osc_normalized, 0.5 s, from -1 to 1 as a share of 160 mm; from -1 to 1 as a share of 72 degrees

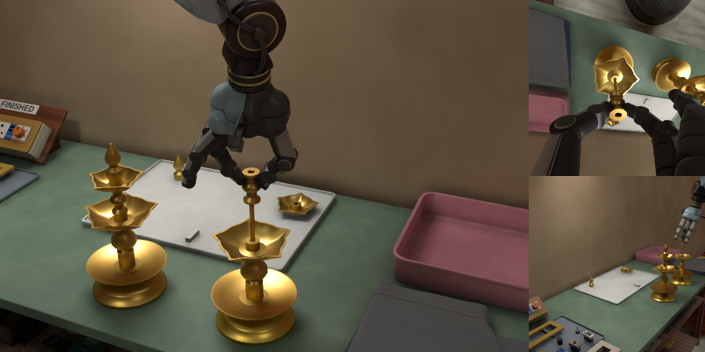R 619 1 290, 15 20 -97, -60 80 8, 13, tips 0 -18 175, 30 94 176, 0 18 177, -30 95 176. Base. Camera 47 -746 780, 55 69 -46, 78 -63 -2

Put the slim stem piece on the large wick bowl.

[0.000, 0.000, -0.042, 0.000, 0.000, 0.000, 1.00, 0.000, 0.000, 0.000, 0.000, 0.000, 0.000, 0.000, 0.000, 0.000, 0.000, 0.000, 0.000, 0.000, 0.000, 0.000]
